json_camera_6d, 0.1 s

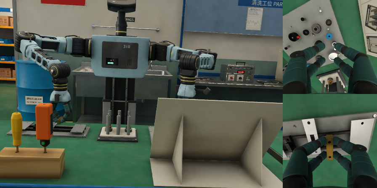R -368 113 1192, -5 98 20, 100 6 -4, 9, tips 19 -13 130, 19 12 131, -19 12 131, -19 -13 131. L 181 89 1085, -5 98 20, -37 16 -91, 19, tips 18 17 131, 19 -18 131, -19 -18 131, -19 17 131. Base. Camera 415, 5 -98 -19
{"right": {"position": [-0.368, 0.113, 1.192], "rotation": [0.055, -0.192, 0.980, 0.997, 0.059, -0.044], "gripper": 0.009, "thumb": [0.019, -0.013, 0.130], "index": [0.019, 0.012, 0.131], "middle": [-0.019, 0.012, 0.131], "ring": [-0.019, -0.013, 0.131]}, "left": {"position": [0.181, 0.089, 1.085], "rotation": [0.928, 0.120, -0.353, -0.370, 0.162, -0.915], "gripper": 0.019, "thumb": [0.018, 0.017, 0.131], "index": [0.019, -0.018, 0.131], "middle": [-0.019, -0.018, 0.131], "ring": [-0.019, 0.017, 0.131]}, "base": [0.000, 0.000, 0.000]}

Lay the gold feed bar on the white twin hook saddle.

{"right": {"position": [-0.350, 0.104, 1.189], "rotation": [0.051, -0.193, 0.980, 0.998, 0.058, -0.040], "gripper": 0.000, "thumb": [0.019, -0.004, 0.127], "index": [0.019, -0.003, 0.124], "middle": [-0.019, -0.003, 0.124], "ring": [-0.019, 0.003, 0.124]}, "left": {"position": [0.181, 0.089, 1.085], "rotation": [0.928, 0.120, -0.353, -0.370, 0.162, -0.915], "gripper": 0.019, "thumb": [0.019, 0.017, 0.131], "index": [0.019, -0.018, 0.131], "middle": [-0.019, -0.018, 0.131], "ring": [-0.019, 0.018, 0.131]}, "base": [0.000, 0.000, 0.000]}
